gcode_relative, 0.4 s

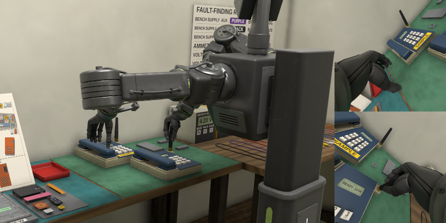R 427 -26 82, 2 0 -100, 99 -12 2, 9, tips 14 27 105, 21 49 105, 6 50 105, -8 35 48, -18 35 43. L 425 289 117, 0 0 -100, -99 17 0, 60, tips 12 -3 105, 17 -75 105, 4 -76 106, -11 -76 102, -22 -76 91. Base. Camera -717 1119 526, 70 -68 -21, -69 -72 5

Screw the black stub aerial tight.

T1 G91 G1 X0.3 Y-1.8 Z0.0 A-0.4 B0.3 C44.7 S16.0
T1 M100 (thumb) -0.8 -1.5 0.2
T1 M100 (index) 0.0 3.8 0.1
T1 M100 (middle) -0.2 1.8 0.0
T1 M100 (ring) 0.1 -1.1 3.2
T1 M100 (little) -0.2 0.0 1.1
T2 G91 G1 X0.0 Y-0.4 Z0.1 A0.0 B0.0 C0.0 S60.5
